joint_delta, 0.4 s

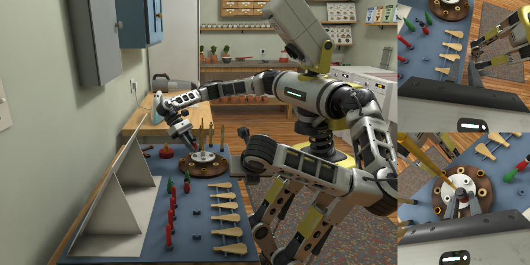R joints 71 47 -77 76 -61 95 -102, 429 -204 96, -44 51 -74, 76 65 0, 23. L joints 48 51 -37 97 -70 97 -69, 405 188 162, -23 -66 -71, -94 33 0, 21. Torso joints 369. Base. Camera 768 796 562, -32 -88 -35, -94 34 0

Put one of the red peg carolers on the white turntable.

R494497498499492494487477 B500500500
